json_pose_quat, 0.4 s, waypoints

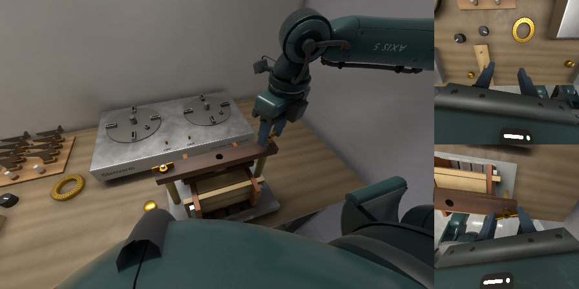R 338 -234 1030, 0 0 -100, 34 -94 0, 45. L 450 431 1037, 0 0 -100, -25 -97 0, 50. Base. Head -18 48. Camera 104 -24 1317, 64 -21 -74, -31 -95 0
{"right": {"position": [0.338, -0.234, 1.030], "rotation": [0.000, -0.985, -0.174, -0.001], "gripper": 0.045}, "left": {"position": [0.450, 0.431, 1.037], "rotation": [0.002, -0.992, 0.124, -0.002], "gripper": 0.050}, "base": [0.000, 0.000, 0.000], "head": [-0.314, 0.836]}

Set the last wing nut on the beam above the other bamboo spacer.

{"right": {"position": [0.338, -0.234, 1.023], "gripper": 0.035}}
